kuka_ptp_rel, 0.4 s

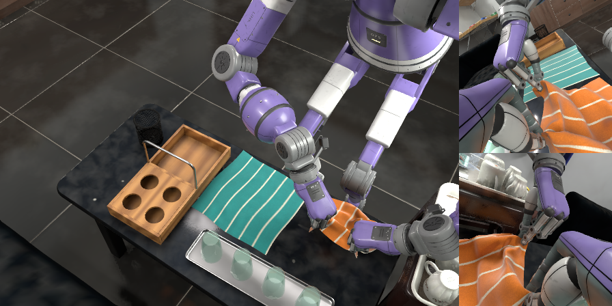R joints 66 21 -71 101 32 -48 8, 403 109 536, -1 12 -99, 45 89 10, 0, tips 13 31 124, 18 44 123, 7 45 63, -10 43 56. L joints 68 66 -69 100 111 -35 -71, 401 210 536, -3 -14 -99, -30 95 -12, 0, tips 14 -38 125, 16 -53 126, 6 -45 63, -10 -43 56. Torso joints 231. Base. Camera 958 252 1485, -49 -38 -79, -61 79 0

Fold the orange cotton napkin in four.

R: PTP_REL {A1 2.99, A2 -3.43, A3 -1.77, A4 -12.75, A5 3.66, A6 7.41, A7 -7.23}
L: PTP_REL {A1 0.27, A2 -7.33, A3 0.68, A4 -9.87, A5 -2.10, A6 0.68, A7 -2.93}
